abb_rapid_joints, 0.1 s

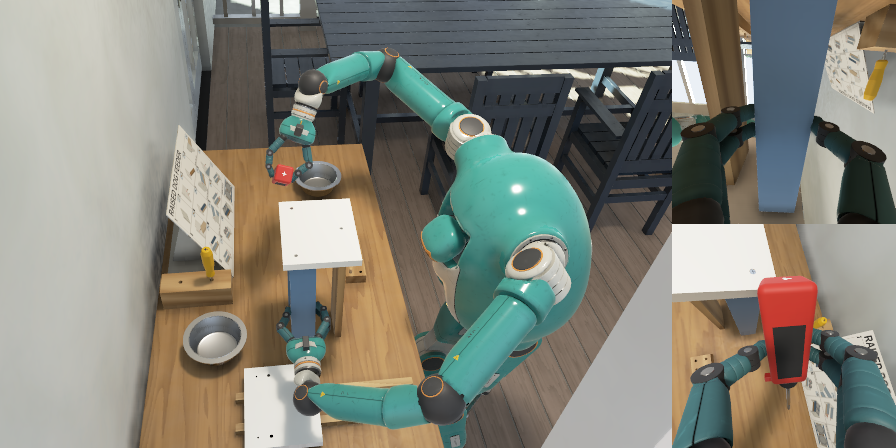R joints 95 82 -65 104 -67 61 -130, 522 -190 381, 36 51 -78, 93 -20 30, 35, tips 0 -23 143, 12 29 148, -12 29 147. L joints 65 53 -80 70 8 64 -32, 499 84 172, -3 -100 1, 100 -3 -2, 53, tips 0 35 145, 12 -35 146, -12 -35 146. Torso joints 476. Base. Camera 576 954 1283, -12 -72 -68, -99 13 4
T_ROB_R: MoveAbsJ [95.4,82.3,-65.3,103.8,-67.1,60.8,-129.9], vmax, fine, tool0;
T_ROB_R: g_MoveTo 34.9;
T_ROB_R: Set_thumb [0.0,-23.1,143.1];
T_ROB_R: Set_index [11.5,28.9,147.7];
T_ROB_R: Set_middle [-11.5,28.9,147.4];
T_ROB_L: MoveAbsJ [65.0,53.1,-79.8,70.0,8.5,63.9,-31.9], vmax, fine, tool0;
T_ROB_L: g_MoveTo 53.0;
T_ROB_L: Set_thumb [0.0,34.9,145.0];
T_ROB_L: Set_index [11.5,-35.0,146.2];
T_ROB_L: Set_middle [-11.5,-35.5,145.9];
Set_torso [476.0];
Set_base [0.0,0.0,0.0];

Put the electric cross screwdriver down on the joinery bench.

T_ROB_R: MoveAbsJ [92.1,82.9,-68.1,105.5,-69.9,62.6,-126.5], vmax, fine, tool0;
T_ROB_R: g_MoveTo 20.2;
T_ROB_R: Set_thumb [0.0,11.5,125.6];
T_ROB_R: Set_index [11.5,-5.7,133.8];
T_ROB_R: Set_middle [-11.5,-5.5,133.6];
T_ROB_L: MoveAbsJ [64.9,52.9,-79.8,69.8,8.5,64.0,-31.9], vmax, fine, tool0;
T_ROB_L: g_MoveTo 37.9;
T_ROB_L: Set_thumb [0.0,-5.4,129.7];
T_ROB_L: Set_index [11.5,-2.3,136.3];
T_ROB_L: Set_middle [-11.5,-2.7,136.0];
Set_base [0.0,-0.1,0.0];
